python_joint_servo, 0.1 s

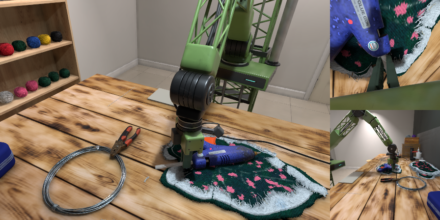R joints -9 48 97 5 32 -130, 912 139 18, 6 5 -100, 71 70 8, 9. Torso joints 540. Base. Camera 1328 316 490, -72 -45 -53, -55 84 4
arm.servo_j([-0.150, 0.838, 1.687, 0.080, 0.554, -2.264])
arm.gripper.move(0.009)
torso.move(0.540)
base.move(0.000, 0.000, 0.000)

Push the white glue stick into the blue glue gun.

arm.servo_j([-0.156, 0.838, 1.684, 0.096, 0.562, -2.350])
arm.gripper.move(0.000)
